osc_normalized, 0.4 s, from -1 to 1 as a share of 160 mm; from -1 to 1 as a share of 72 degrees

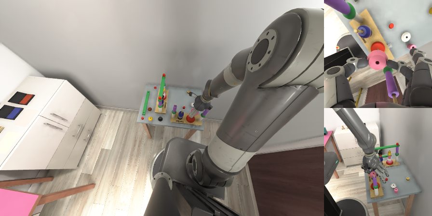R 422 55 158, 1 8 -100, 91 -41 -2, 47, tips 0 -37 160, 30 95 176, 0 33 161, -30 95 176. Camera 2 177 870, 46 15 -88, 31 -95 0

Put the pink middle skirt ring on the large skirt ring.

[0.003, 0.001, -0.247, -0.048, 0.022, 0.001, 0.58, 0.000, 0.000, 0.000, 0.000, 0.000, 0.000, 0.000, 0.000, 0.000, 0.000, 0.000, 0.000]
